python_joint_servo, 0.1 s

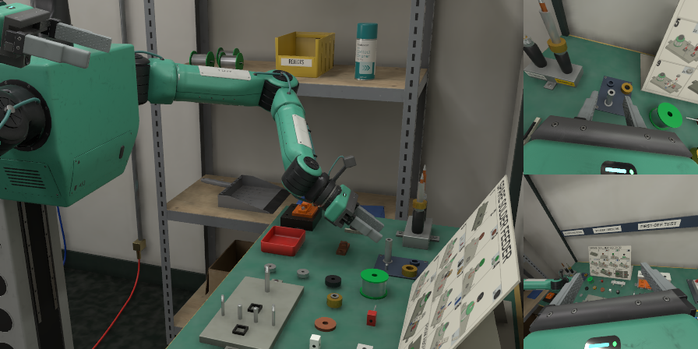R joints 32 69 40 138 -88 89 30, 384 -382 529, 91 31 -28, 31 -95 -3, 110. L joints 81 37 -106 103 -163 65 96, 715 165 76, 83 4 -56, 4 -100 -1, 47. Torso joints 612. Base. Camera 819 -1051 622, -28 90 -33, 96 29 0
right.servo_j([0.551, 1.208, 0.700, 2.403, -1.531, 1.558, 0.531])
right.gripper.move(0.110)
left.servo_j([1.419, 0.650, -1.847, 1.800, -2.841, 1.128, 1.673])
left.gripper.move(0.047)
torso.move(0.612)
base.move(0.000, 0.000, 0.000)

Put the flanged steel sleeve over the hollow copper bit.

right.servo_j([0.551, 1.209, 0.698, 2.403, -1.531, 1.557, 0.531])
left.servo_j([1.405, 0.645, -1.844, 1.774, -2.851, 1.105, 1.677])
left.gripper.move(0.031)
